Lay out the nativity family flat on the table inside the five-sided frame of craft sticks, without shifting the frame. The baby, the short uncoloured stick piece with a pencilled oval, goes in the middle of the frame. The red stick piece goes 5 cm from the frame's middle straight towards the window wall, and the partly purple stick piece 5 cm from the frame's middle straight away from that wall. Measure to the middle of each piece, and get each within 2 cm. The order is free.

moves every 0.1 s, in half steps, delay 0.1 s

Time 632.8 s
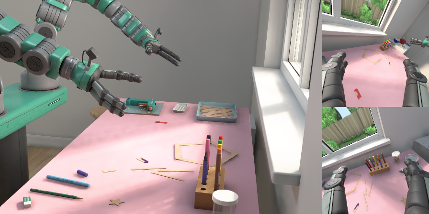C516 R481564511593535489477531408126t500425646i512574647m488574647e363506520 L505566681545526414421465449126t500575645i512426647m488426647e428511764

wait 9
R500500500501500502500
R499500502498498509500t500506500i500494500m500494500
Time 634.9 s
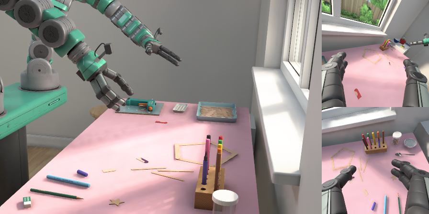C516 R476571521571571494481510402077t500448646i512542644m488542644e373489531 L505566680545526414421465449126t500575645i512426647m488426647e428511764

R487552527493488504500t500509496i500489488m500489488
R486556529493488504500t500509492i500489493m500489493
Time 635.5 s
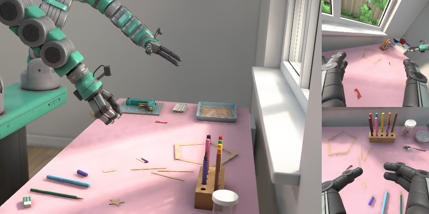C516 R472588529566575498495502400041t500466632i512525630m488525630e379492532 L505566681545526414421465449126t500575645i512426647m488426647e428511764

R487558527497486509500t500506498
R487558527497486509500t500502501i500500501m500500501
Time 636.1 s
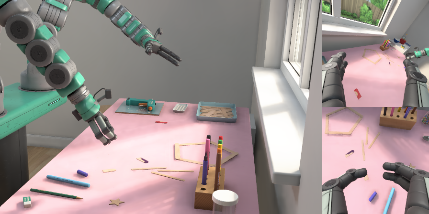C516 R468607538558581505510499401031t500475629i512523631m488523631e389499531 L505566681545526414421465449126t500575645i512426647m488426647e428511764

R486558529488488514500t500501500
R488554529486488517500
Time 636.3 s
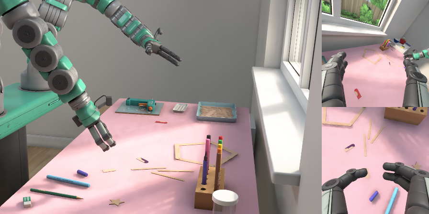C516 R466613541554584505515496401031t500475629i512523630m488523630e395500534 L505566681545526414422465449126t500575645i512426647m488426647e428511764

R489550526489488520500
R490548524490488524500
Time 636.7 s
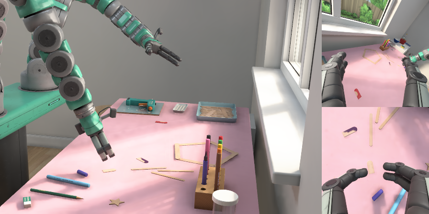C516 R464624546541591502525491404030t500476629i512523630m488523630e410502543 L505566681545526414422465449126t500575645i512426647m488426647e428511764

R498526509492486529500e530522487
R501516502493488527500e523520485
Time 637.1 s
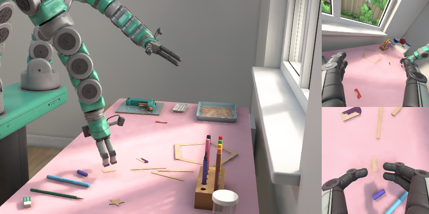C516 R463630548522598501536494407030t500476629i512523630m488523630e416506541 L505566680545526414421465449126t500575645i512426647m488426647e428511764

hold
hold
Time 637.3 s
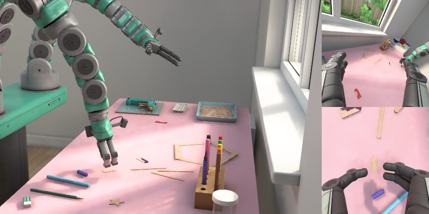C516 R463630548517598501537495407030t500476629i512523630m488523630e418508541 L505566680545526414421465449126t500575645i512426647m488426647e428511764

R498500501
R500502500
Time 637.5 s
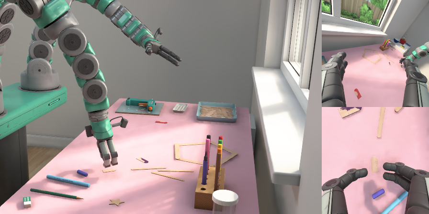C516 R463630548517599501537495407030t500476629i512523630m488523630e418508541 L505566681545526414421465449126t500575645i512426647m488426647e428511764

R502510501500500513500
R502518501499498525500
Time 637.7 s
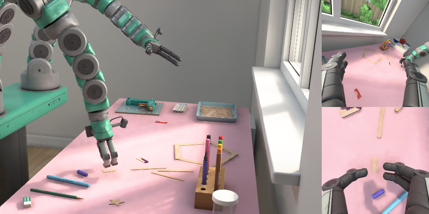C516 R463630548516599501537495407030t500476629i512523630m488523630e418508541 L505566681545526414421465449126t500575645i512426647m488426647e428511764

R504522501497500526500
R502524501497500518500
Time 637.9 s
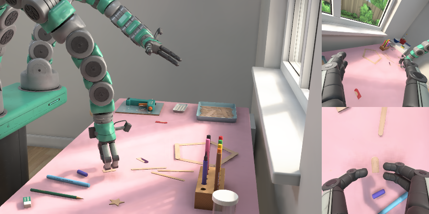C516 R463633548506600501538499408030t500476629i512523630m488523630e422511540 L505566680545526414422465449126t500575645i512426647m488426647e428511764

R502520501498500509500
R502516499
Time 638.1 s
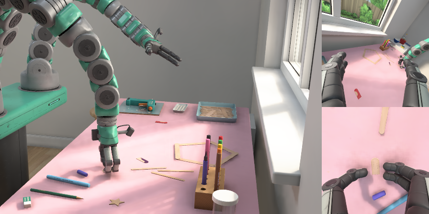C516 R463635549501600500538500407030t500476629i512523630m488523630e426513542 L505566680545526414421465449126t500575645i512426647m488426647e428511764

R500510500
Ri500500501m500500501
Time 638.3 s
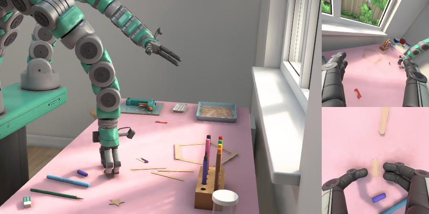C516 R463636548500600500538500407030t500476629i512523630m488523630e428515542 L505566681545526414421465449126t500575645i512426647m488426647e428511764

hold
Rt500500501
Rt500502501i500498501m500498501
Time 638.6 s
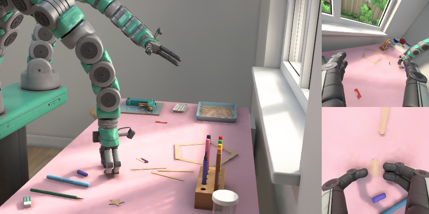C516 R463636548500600500538500407030t500476629i512523630m488523630e428515542 L505566681545526414421465449126t500575645i512426647m488426647e428511764

Rt500505501i500496501m500496501
Rm500495500
Ri500495500m500495500
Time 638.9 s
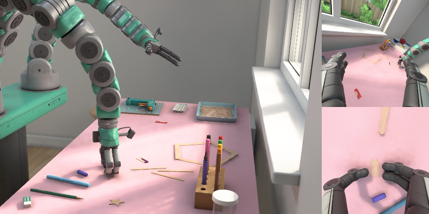C516 R463636548500600500538500407025t500479629i512521630m488521630e428515542 L505566681545526414421465449126t500575645i512426647m488426647e428511764

Rt500502500i500495500m500495500
Rt500502500i500495500m500495500
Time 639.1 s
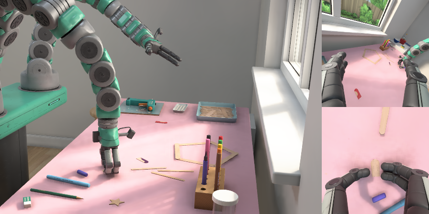C516 R463636549500600500538500407020t500481629i512518630m488518630e428515542 L505566681545526414421465449126t500575645i512426647m488426647e428511764

Rt500502500i500496500m500496500
Rt500503501i500496501m500496501
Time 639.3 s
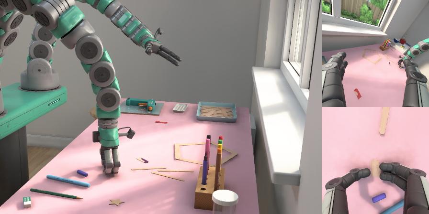C516 R463636549500600500538500407016t500482629i512515630m488515630e428515542 L505566681545526414421465449126t500575645i512426647m488426647e428511764

Rt500503501i500496501m500496501
Rt500504501i500496501m500496501
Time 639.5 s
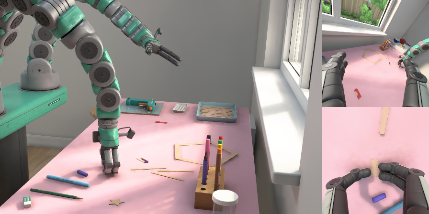C516 R463636549500600500538500407013t500483629i512513630m488513630e428515542 L505566681545526414421465449126t500575645i512426647m488426647e428511764

Rt500499500i500500501m500499500
Rt500501499i500499499m500498499
Rt500504497i500497497m500497497
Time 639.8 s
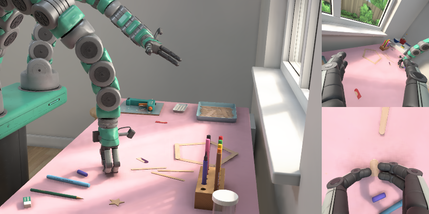C516 R463636548500600500538500407012t500484630i512513631m488513631e428514542 L505566681545526414421465449126t500575645i512426647m488426647e428511764

Rt500505497i500496498m500496498
hold
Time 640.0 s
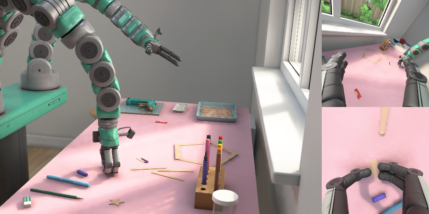C516 R463636548500600500538500407012t500483629i512513630m488512630e428515542 L505566681545526414421465449126t500575645i512426647m488426647e428511764

R500494500m500495498
R500482500t500506497
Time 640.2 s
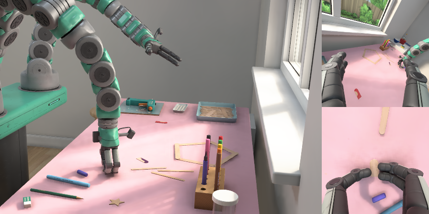C516 R463636548500600500538500407012t500483629i512513630m488513630e428515542 L505566681545526414421465449126t500575645i512426647m488426647e428511764

R500470500i500495498
R498464501
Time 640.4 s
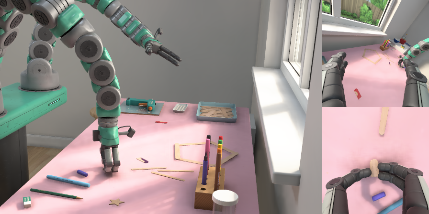C516 R463635548500600500538500407012t500483629i512513630m488512630e427513542 L505566681545526414421465449126t500575645i512426647m488426647e428511764

R498476501
hold
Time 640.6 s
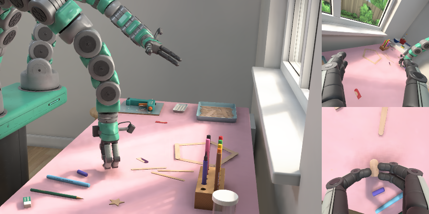C516 R463631548500600500538500408012t500483629i512513631m488512630e425511542 L505566681545526414421465449126t500575645i512426647m488426647e428511764

hold
hold
hold
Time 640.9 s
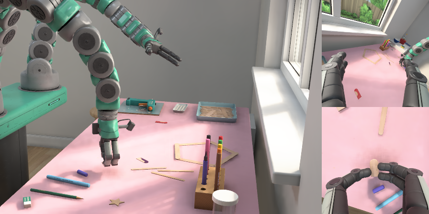C516 R463630548500600500538500407012t500483629i512512631m488512630e425510542 L505566681545526414421465449126t500575645i512426647m488426647e428511764

R507486504501500489500
R515474508504498478500e459480489
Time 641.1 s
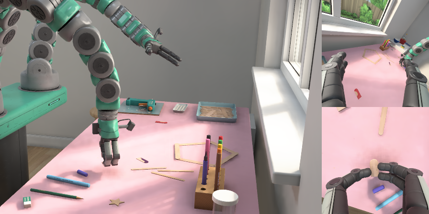C516 R463630549501600500538500408012t500483629i512512631m488512630e425510542 L505566681545526414421465449126t500575645i512426647m488426647e428511764

R525464515505498469500e450478488
R540464522508498464500
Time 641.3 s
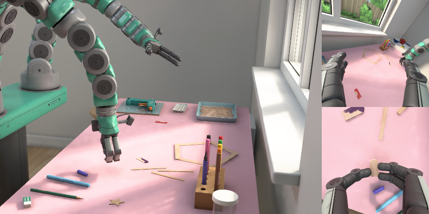C516 R466626550510599502539497408012t500483629i512512631m488512630e421508542 L505566680545526414421465449126t500575645i512426647m488426647e428511764

R553470530509498462500
R565476535511496461500
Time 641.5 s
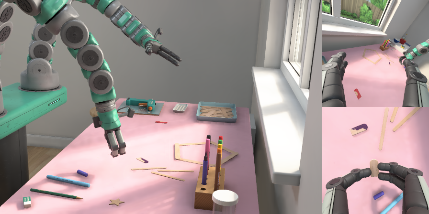C516 R471622553523597504539495408012t500483629i512512631m488512630e417506541 L505566680545526414421465449126t500575645i512426647m488426647e428511764

R574486539514496462500
R579496541516496462500
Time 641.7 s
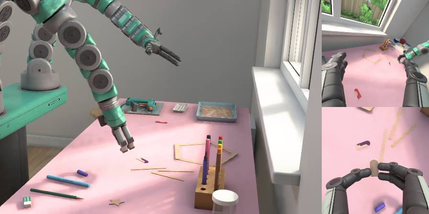C516 R478620557536593508539493408012t500483629i512512631m488512630e416505542 L505566681545526414421465449126t500575645i512426647m488426647e428511764

R584502544518496461500
R585504546518496461500
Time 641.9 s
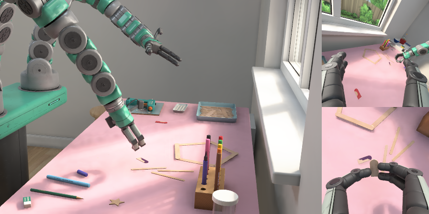C516 R487620561548587514540493408012t500483629i512512631m488512630e417507542 L505566680545526414421465449126t500575645i512426647m488426647e428511764

R587504547518496468500
R585500548515496475500
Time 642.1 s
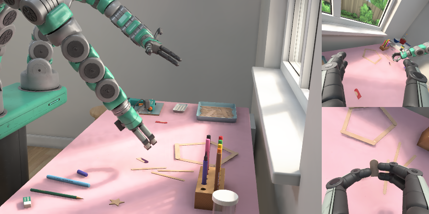C516 R496620566558579520540493409012t500483629i512512631m488512630e420512541 L505566681545526414422465449126t500575645i512426647m488426647e428511764

R572498537507496489500
R555500525499498504500
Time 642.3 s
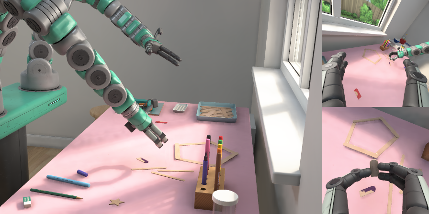C516 R505620572563574524541495409012t500483629i512512631m488512630e423518539 L505566681545526414422465449126t500575645i512426647m488426647e428511764

R544502522496498516500e526522532
R544502520495500518500e539510547
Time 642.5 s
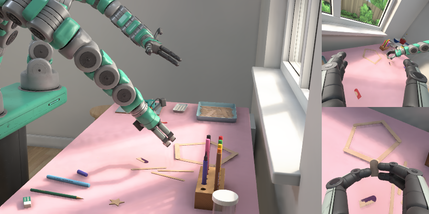C516 R510620574560577524542496409012t500483629i512512631m488512630e424523540 L505566680545526414421465449126t500575645i512426647m488426647e428511764

R549502523493500519500e557496565
R553502524492498521500e572484581
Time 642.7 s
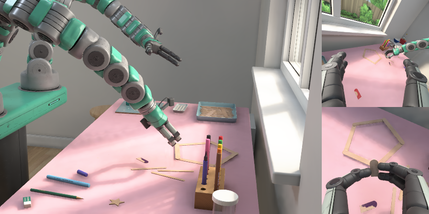C516 R514620576554581524543498410012t500483629i512512631m488512630e427525544 L505566680545526414421465449126t500575645i512426647m488426647e428511764

R554500528490498524500e582480594
R555502530488500524500e587484602
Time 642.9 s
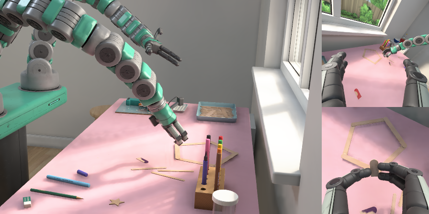C516 R520620579547585523544500410012t500483629i512512631m488512630e434524552 L505566681545526414422465449126t500575645i512426647m488426647e428511764

R555506530488500522500e588492605
R553510530488498522500e588506607
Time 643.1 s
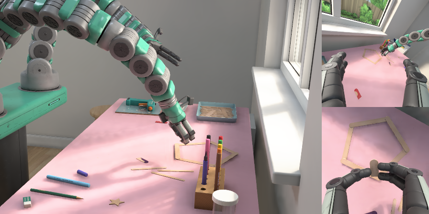C516 R525621581540590520545500410012t500483629i512512631m488512630e443522562 L505566680545526414422465449126t500575645i512426647m488426647e428511764

R550514529488498522500e585518604
R545520526486498523500e582530594
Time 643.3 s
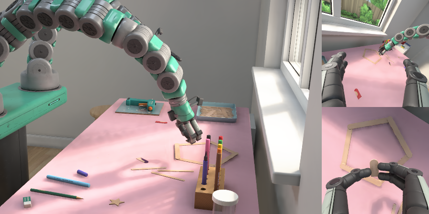C516 R530622584532593517546500411012t500483629i512512631m488512630e452523573 L505566681545526414422465449126t500575645i512426647m488426647e428511764

R542526523486498523500e579540583
R537530520486500523500e575548570
